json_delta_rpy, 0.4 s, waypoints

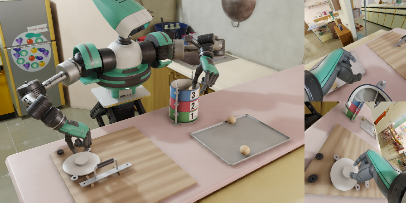R 495 -410 79, -1 1 -100, 21 98 1, 12, tips 15 27 125, 15 66 125, 6 43 74, -10 40 66, -22 39 60. L 511 100 197, -1 -43 -90, -99 15 -6, 28, tips 15 -17 124, 15 -76 125, 6 -43 74, -10 -41 66, -21 -39 59. Base. Camera 1362 -645 701, -76 47 -45, 53 85 -1

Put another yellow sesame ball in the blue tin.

{"right": {"position": {"x": -0.1, "y": -0.1, "z": 0.2}, "thumb": {"thumb_x": -0.1, "thumb_y": 0.0, "thumb_z": 0.0}, "index": {"index_x": -0.3, "index_y": 0.1, "index_z": 0.0}, "middle": {"middle_x": -0.1, "middle_y": 0.0, "middle_z": 0.6}, "ring": {"ring_x": 0.0, "ring_y": 0.1, "ring_z": 0.4}, "little": {"little_x": 0.5, "little_y": 0.0, "little_z": 0.4}}, "left": {"position": {"x": 132.6, "y": 23.6, "z": -62.3}, "rotation": {"roll": 0.1, "pitch": -0.6, "yaw": 11.7}, "thumb": {"thumb_x": -0.2, "thumb_y": 0.2, "thumb_z": 0.0}, "index": {"index_x": 0.0, "index_y": -0.1, "index_z": 0.0}, "middle": {"middle_x": 0.0, "middle_y": 0.0, "middle_z": 0.1}, "ring": {"ring_x": 0.0, "ring_y": 0.0, "ring_z": 0.4}, "little": {"little_x": 0.4, "little_y": 0.0, "little_z": 0.0}}, "base": {"forward": 0.1, "left": -0.1, "turn_left": 0.0}}
